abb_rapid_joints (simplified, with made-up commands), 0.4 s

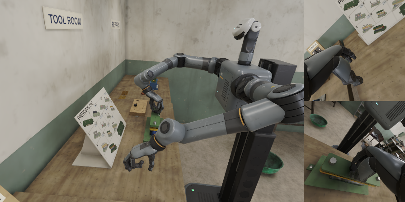R joints 85 43 -84 85 129 -91 -113, 497 -68 141, 0 3 -100, -98 20 0, 19, tips 15 30 123, 25 65 124, 6 65 123, -13 41 61. L joints 29 105 -61 120 47 -28 62, 520 421 112, 0 0 -100, -100 -4 0, 65, tips 17 -6 123, 27 -87 125, 6 -87 125, -13 -40 66. Torso joints 686. Base. Camera 452 976 633, 7 -92 -38, -99 -10 6
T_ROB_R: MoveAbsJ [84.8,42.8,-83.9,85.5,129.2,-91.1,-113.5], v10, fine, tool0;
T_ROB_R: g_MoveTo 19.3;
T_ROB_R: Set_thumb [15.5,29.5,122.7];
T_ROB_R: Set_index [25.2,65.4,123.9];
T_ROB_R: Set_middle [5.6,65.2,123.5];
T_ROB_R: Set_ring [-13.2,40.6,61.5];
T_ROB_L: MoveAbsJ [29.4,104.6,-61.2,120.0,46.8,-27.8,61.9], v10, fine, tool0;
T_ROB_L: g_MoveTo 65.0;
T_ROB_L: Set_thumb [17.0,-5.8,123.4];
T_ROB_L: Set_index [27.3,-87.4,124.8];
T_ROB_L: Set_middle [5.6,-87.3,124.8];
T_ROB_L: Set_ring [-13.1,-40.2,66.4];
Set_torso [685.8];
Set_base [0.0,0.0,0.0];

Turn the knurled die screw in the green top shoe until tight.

T_ROB_R: MoveAbsJ [83.6,59.2,-87.0,101.7,132.8,-59.5,-76.5], v200, fine, tool0;
T_ROB_R: g_MoveTo 4.5;
T_ROB_R: Set_thumb [18.1,43.3,119.3];
T_ROB_R: Set_index [25.2,59.7,122.6];
T_ROB_R: Set_middle [5.6,59.3,121.6];
T_ROB_R: Set_ring [-13.3,41.1,58.0];
T_ROB_L: MoveAbsJ [29.3,104.5,-61.3,119.9,46.4,-27.6,62.2], v10, fine, tool0;
T_ROB_L: Set_thumb [16.9,-5.9,123.5];
T_ROB_L: Set_index [27.4,-87.2,124.8];
T_ROB_L: Set_middle [5.6,-88.1,124.1];
T_ROB_L: Set_ring [-13.3,-40.2,66.5];
Set_torso [687.6];
